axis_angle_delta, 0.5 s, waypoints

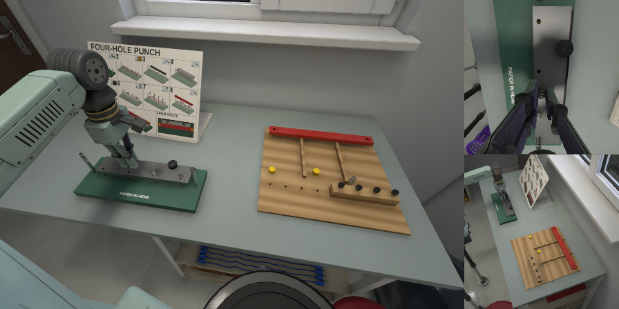R 437 440 98, 0 -1 -100, 96 29 0, 10. Base. Camera 228 35 504, 62 30 -73, 43 -90 0

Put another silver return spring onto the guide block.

position: -1.2 2.0 -1.6; rotation: 0.96 0.28 0.06 0.6; gripper: 0.8
base: 0.0 0.0 0.0
